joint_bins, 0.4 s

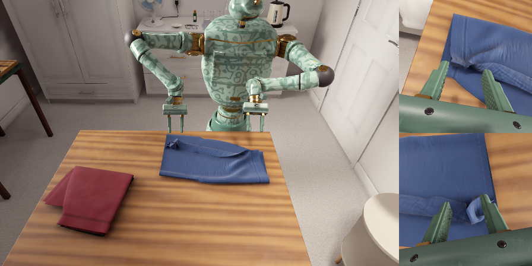R joints -43 119 30 129 -153 53 -109, 506 -302 108, 59 4 -81, 7 -100 1, 44. L joints 100 24 -109 127 65 -110 147, 499 64 123, 76 -2 -65, 0 -100 3, 50. Torso joints 257. Base. Camera 1425 -153 866, -77 -3 -64, -4 100 0

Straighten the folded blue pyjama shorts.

118 157 139 99 175 126 129 102 128 128 128 128 128 128 128 115 128 128 128 128
